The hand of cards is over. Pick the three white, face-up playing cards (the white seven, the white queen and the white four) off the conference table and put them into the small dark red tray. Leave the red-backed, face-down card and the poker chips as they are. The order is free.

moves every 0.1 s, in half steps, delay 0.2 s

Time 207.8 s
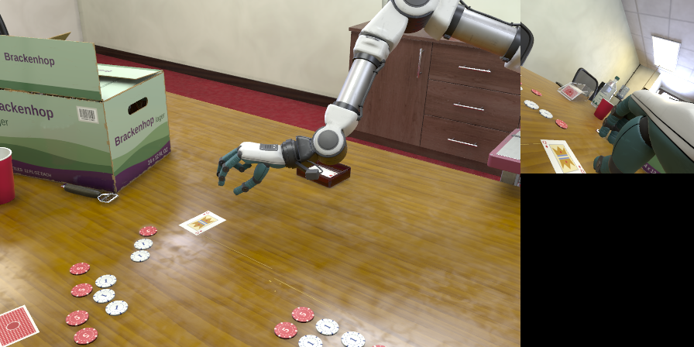C526 R479642519437578500422437498026t515526624i524567625m506567626r490540566e585556570

R485504492499492503500
hold
hold
R502498499
R492506497
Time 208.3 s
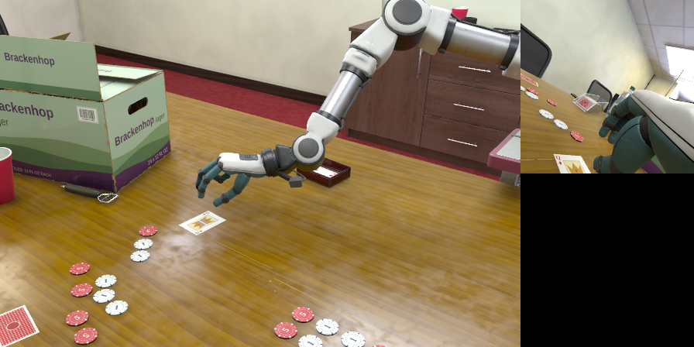C526 R472644514436577493424436491026t515526624i524567625m506567626r490540566e583561569

R478520495
R468532493
R464534495
R473530495
R488524497
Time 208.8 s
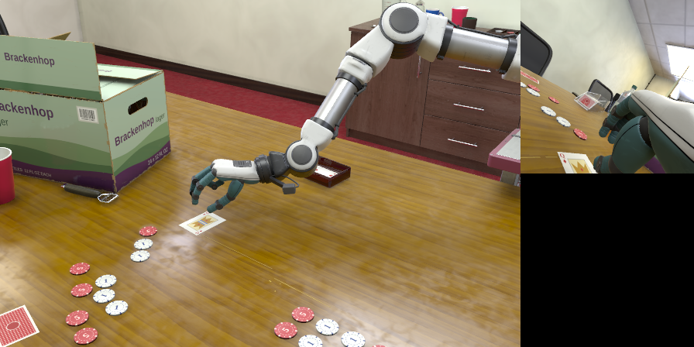C526 R466650513436577493424436491026t515526624i524567625m506567626r490540566e580569566

R512512501
R538502501500498500500
R566498503500496500500e514482538
R589498505t500496501
R602498508500496500500
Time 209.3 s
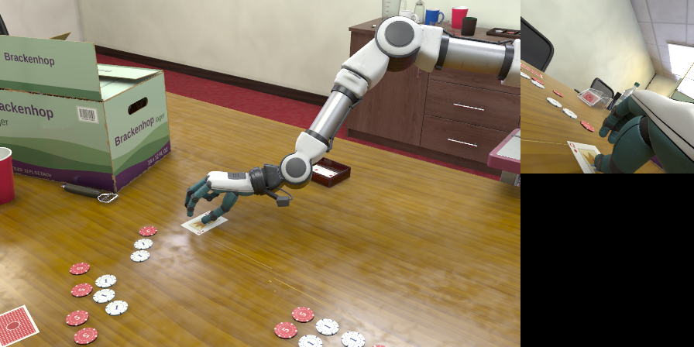C526 R469655513436577492424436490023t515529624i524567625m506567626r490540566e581570568

R610498511500494500500t500495501
R613498516500494500500t500495501e527474551
R612498521t500494501e528478553
R610500524499496498500
R612500530499494498500t499493501
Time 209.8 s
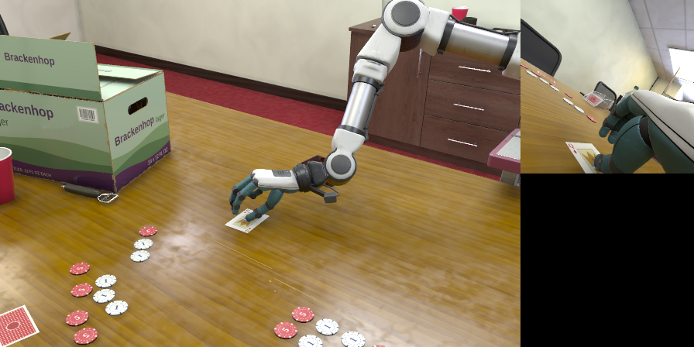C526 R496655516436576490425435487024t515529624i524567625m506567626r490540566e587562581

R611500537500494500500e534484552
R607500541500494500500t499492501e535488554
R604500545e538490555
R605500551500496500500t499492501e541490558
R601500556500494500500t499492501e547490559
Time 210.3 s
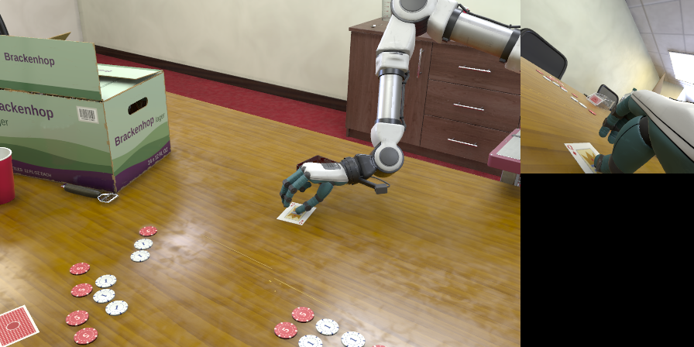C526 R524655525437576487425435484024t515528624i524567625m506567626r490540566e597557594

R596500560t499491501e551490560
R594502565499496498500e556490560
R592502571500494500500e564490562
R590500576502494499500t499491501e571488563
R584500577502494499500t499490501
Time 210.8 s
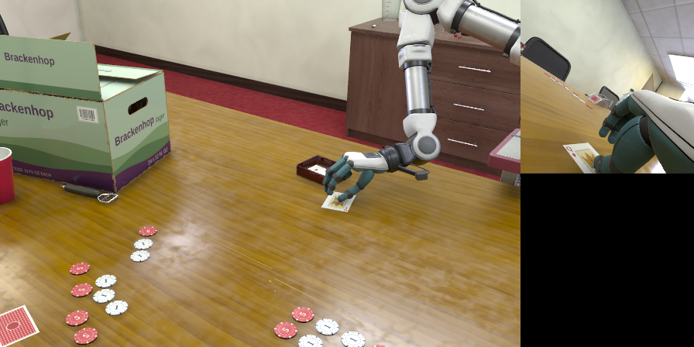C526 R550655540437576484426435481024t515528624i524567625m506567626r490540566e611554610

R581500583
R578502587499496498500
R575502590499494498500
R570502593500494500500e591480540
R566502595500496500500t498490502e588480535
